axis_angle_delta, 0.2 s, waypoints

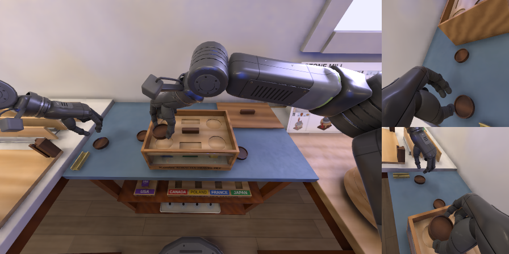R 465 90 153, -16 19 -97, 72 69 1, 33, tips 15 13 124, 15 77 125, 6 45 63, -10 42 56, -22 41 51. L 519 365 84, 7 4 -100, -64 77 -1, 19, tips 15 -30 124, 24 -64 125, 7 -64 125, -10 -40 66, -22 -39 60. Base. Head 0 32. Camera 202 3 430, 70 0 -72, 0 -100 0

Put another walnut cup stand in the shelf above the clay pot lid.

right position: -0.3 0.1 -3.4; rotation: 0.39 -0.09 0.91 0.6; gripper: 1.9; thumb: 0.1 1.6 -0.2; index: 0.2 -1.4 -0.2; middle: 0.0 0.0 0.0; ring: 0.0 0.0 0.0; little: 0.1 -0.1 0.1
left position: 0.0 0.7 -3.6; rotation: 0.17 0.03 -0.99 4.2; gripper: 1.9; thumb: 0.0 -0.1 0.0; index: 0.0 0.0 0.0; middle: 0.0 0.1 0.0; ring: 0.0 0.0 0.0; little: 0.0 0.0 0.0
base: 0.0 0.0 0.0
head: -0.1 -0.1
